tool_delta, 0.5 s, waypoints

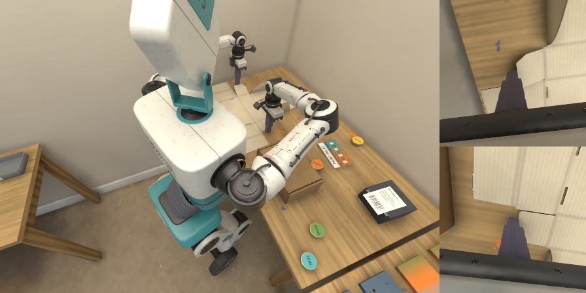R 202 782 684, 1 100 -4, -35 5 93, 0. L 65 749 1045, -1 100 1, 35 2 -94, 0. Base. Camera 794, -4 80 60, 100 6 0

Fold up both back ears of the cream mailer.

R500504502499500500501 L501577480478500501501 B500500500
